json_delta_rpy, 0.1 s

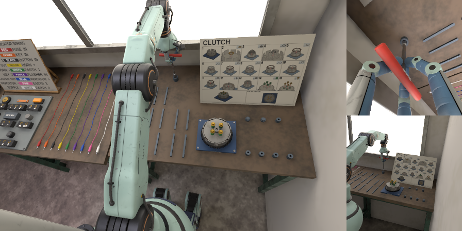R 659 16 155, 0 0 -100, -47 88 0, 5, tips 0 -12 146, 8 5 147, -8 5 147. Base. Camera 21 -212 810, 45 23 -87, 15 -97 -18

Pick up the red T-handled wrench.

{"arm": {"position": {"x": -12.8, "y": -10.8, "z": 9.1}, "grip": 0.00}}
